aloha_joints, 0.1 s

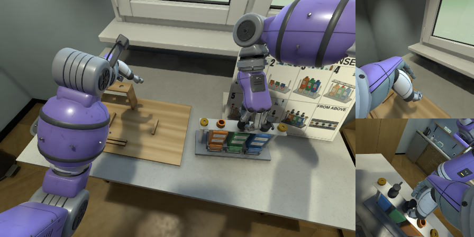R joints 116 33 -109 83 117 -103 -144, 437 -183 187, 0 1 -100, -98 -20 0, 37, tips 15 21 124, 24 73 125, 7 73 125, -10 40 66. L joints 42 13 -11 127 1 -93 72, 538 157 244, 44 -44 -78, -71 -71 0, 27, tips 15 -18 124, 15 -76 126, 7 -44 74, -10 -40 66. Torso joints 456. Base. Head 3 54. Camera 148 4 572, 58 3 -81, 5 -100 0
[0.726, 0.219, -0.188, 2.211, 0.010, -1.622, 1.263, 0.28, 0.015, -0.018, 0.124, 0.015, -0.076, 0.126, 0.007, -0.044, 0.074, -0.010, -0.040, 0.066, 2.023, 0.570, -1.909, 1.446, 2.046, -1.789, -2.506, 0.39, 0.015, 0.021, 0.124, 0.024, 0.073, 0.125, 0.007, 0.073, 0.125, -0.010, 0.040, 0.066, 0.456, 0.000, 0.000, 0.000, 0.051, 0.948]

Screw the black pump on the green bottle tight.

[0.725, 0.219, -0.188, 2.211, 0.010, -1.621, 1.263, 0.28, 0.015, -0.018, 0.124, 0.015, -0.076, 0.126, 0.007, -0.044, 0.073, -0.010, -0.040, 0.066, 1.993, 0.555, -1.933, 1.423, 2.024, -1.758, -2.529, 0.39, 0.016, 0.021, 0.124, 0.024, 0.073, 0.125, 0.007, 0.073, 0.125, -0.010, 0.040, 0.065, 0.456, 0.000, 0.000, 0.000, 0.049, 0.946]
